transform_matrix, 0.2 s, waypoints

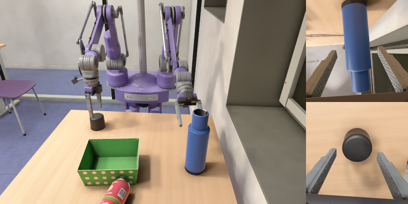R 460 -160 97, 0 0 -100, -99 15 0, 80. L 615 287 148, 89 15 -42, -16 99 0, 80. Camera 1368 196 634, -88 -7 -47, -8 100 0
right matrix: -0.149 -0.989 0.002 0.460 -0.989 0.149 0.005 -0.160 -0.005 -0.001 -1.000 0.097; gripper: 0.080
left matrix: -0.418 -0.163 0.894 0.615 -0.073 0.987 0.146 0.287 -0.905 -0.005 -0.424 0.148; gripper: 0.080

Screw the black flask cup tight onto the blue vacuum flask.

right matrix: -0.159 -0.987 -0.006 0.460 -0.987 0.159 0.004 -0.159 -0.002 0.007 -1.000 0.050
left matrix: -0.419 -0.163 0.894 0.661 -0.073 0.987 0.145 0.294 -0.905 -0.004 -0.425 0.137
